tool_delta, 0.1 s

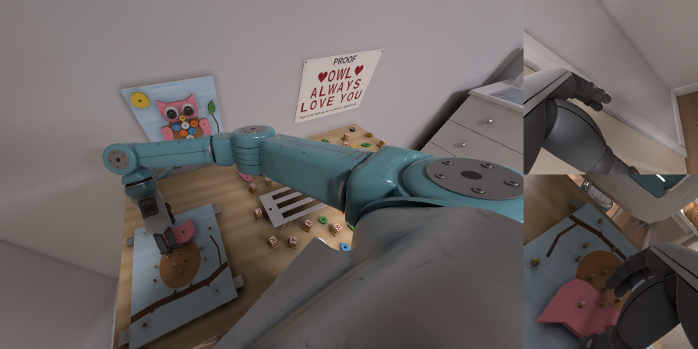R -241 462 194, -1 100 0, 39 0 -92, 62, tips 15 8 124, 21 84 125, 4 85 125. L -476 347 -254, 0 100 0, 80 0 -60, 96, tips 15 12 123, 21 -106 124, 4 -106 125. Base. Head -43 49. Camera 514, 0 75 66, 100 0 0

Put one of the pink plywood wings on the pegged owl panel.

R504503499500500500501t500500500i500500500m500500500 L500500500 B500500500
